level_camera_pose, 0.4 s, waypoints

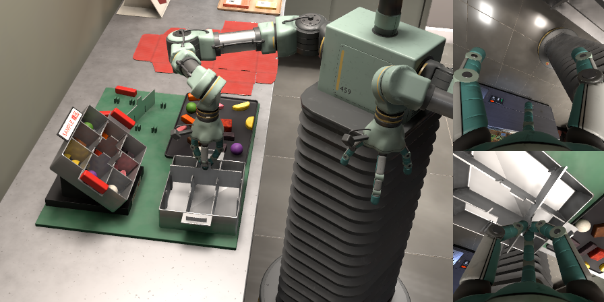R -6 1142 1496, 0 100 -3, 10 3 99, 0, tips 0 -9 146, 5 4 145, -5 4 146. L 378 949 1219, 0 100 0, -76 0 65, 142, tips 0 82 147, 71 -41 147, -71 -41 147. Base. Camera 1259, 3 59 81, 100 -4 0
R499786624500600497510503599000t500500500i500500500m500500500 L595737555500600500424500565142t500500500i500500500m500500500 B500500500

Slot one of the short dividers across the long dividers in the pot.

R499792624500600497510503599023t500522486i475485478m525485477
